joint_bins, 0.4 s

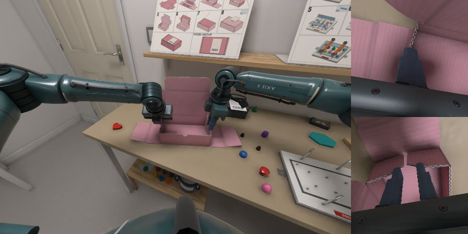R joints 99 31 -97 88 -80 84 -33, 503 -118 72, 0 8 -100, -100 1 0, 23. L joints 103 31 -106 107 70 -71 80, 522 98 66, 48 0 -88, -1 -100 0, 0. Torso joints 252. Base. Camera 113 6 413, 79 6 -62, 7 -100 0

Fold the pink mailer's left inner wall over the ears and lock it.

129 128 129 129 129 129 129 50 135 155 146 116 192 108 73 0 128 128 128 128
